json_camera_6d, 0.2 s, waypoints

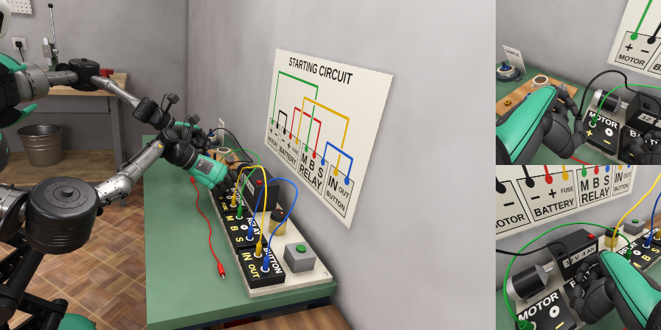R -61 50 888, 30 46 84, 84 29 -45, 0, tips 19 36 106, 21 54 108, 7 43 71, -10 40 63, -21 39 56. L -139 -35 963, 51 86 2, -50 32 -81, 0, tips 17 -37 106, 19 -59 107, 6 -45 63, -10 -43 56, -22 -42 51. Base. Camera 482, 9 -91 -41
{"right": {"position": [-0.061, 0.050, 0.888], "rotation": [0.447, -0.842, 0.301, 0.844, 0.286, -0.454], "gripper": 0.000, "thumb": [0.019, 0.036, 0.106], "index": [0.021, 0.054, 0.108], "middle": [0.007, 0.043, 0.071], "ring": [-0.010, 0.040, 0.063], "little": [-0.021, 0.039, 0.056]}, "left": {"position": [-0.139, -0.035, 0.963], "rotation": [0.699, -0.405, -0.590, -0.498, 0.317, -0.807], "gripper": 0.000, "thumb": [0.017, -0.037, 0.106], "index": [0.019, -0.059, 0.107], "middle": [0.006, -0.045, 0.063], "ring": [-0.010, -0.043, 0.056], "little": [-0.022, -0.042, 0.051]}, "base": [0.000, 0.000, 0.000]}

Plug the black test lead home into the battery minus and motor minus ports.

{"right": {"position": [-0.062, 0.066, 0.896], "rotation": [0.451, -0.838, 0.306, 0.843, 0.288, -0.454], "gripper": 0.001, "thumb": [0.018, 0.043, 0.103], "index": [0.021, 0.045, 0.104], "middle": [0.007, 0.043, 0.068], "ring": [-0.010, 0.040, 0.060], "little": [-0.020, 0.039, 0.055]}, "left": {"position": [-0.138, -0.034, 0.964], "rotation": [0.699, -0.404, -0.590, -0.499, 0.315, -0.807], "gripper": 0.000, "thumb": [0.019, -0.043, 0.102], "index": [0.019, -0.054, 0.105], "middle": [0.006, -0.045, 0.063], "ring": [-0.011, -0.043, 0.057], "little": [-0.021, -0.042, 0.051]}, "base": [0.000, 0.000, 0.000]}
